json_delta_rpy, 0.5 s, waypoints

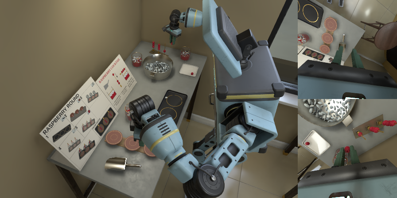R 354 -651 1026, 1 -1 -100, 78 -63 1, 18. L 415 332 1183, 0 0 -100, -1 100 0, 27. Base. Camera 324 819 1970, 9 -67 -74, -99 -15 1

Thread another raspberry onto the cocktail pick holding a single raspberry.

{"right": {"position": {"x": 55.0, "y": -33.6, "z": 10.0}, "rotation": {"roll": 1.1, "pitch": 0.1, "yaw": 1.6}, "grip": 0.14}, "left": {"position": {"x": 0.2, "y": 0.0, "z": -0.1}}}
